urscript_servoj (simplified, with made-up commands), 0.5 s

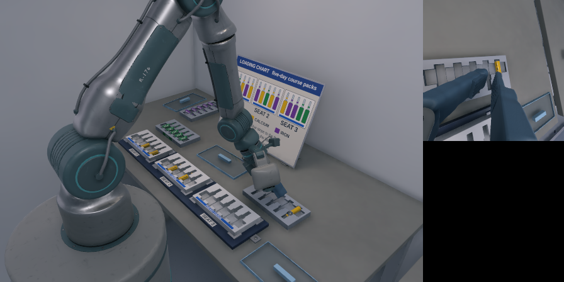R joints 9 36 130 -107 28 -54, 496 -184 72, 27 -49 -83, -56 -78 28, 13. Torso joints 252. Base. Camera -200 -585 718, 61 60 -52, 70 -72 -1
servoj([0.1532, 0.6303, 2.2661, -1.8647, 0.4855, -0.9443])
rq_move(219)
set_torso([0.252])
set_base([0.000, 0.000, 0.0000])

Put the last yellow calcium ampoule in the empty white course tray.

servoj([0.3825, 0.6946, 2.2632, -2.7935, 0.4437, -0.6485])
set_base([0.000, 0.000, -0.0002])
